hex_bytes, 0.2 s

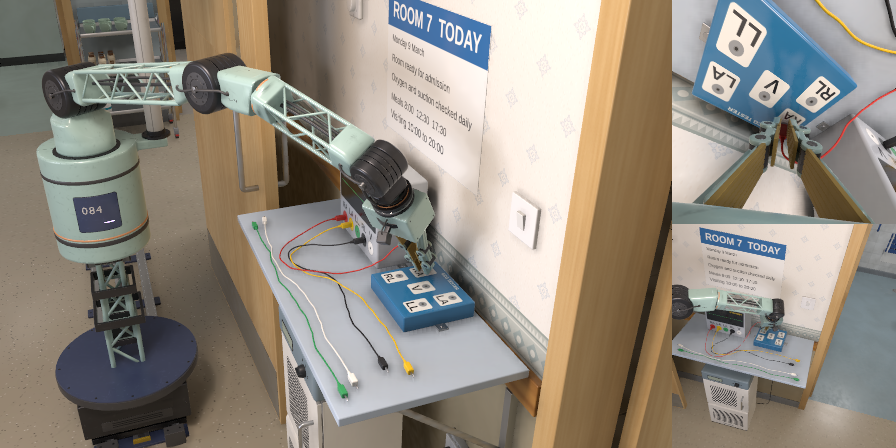R 187 811 1369, 33 86 39, -75 -1 66, 12. Camera 883, -1 46 89, 100 2 0

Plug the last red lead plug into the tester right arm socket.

80B80380280B802800D94
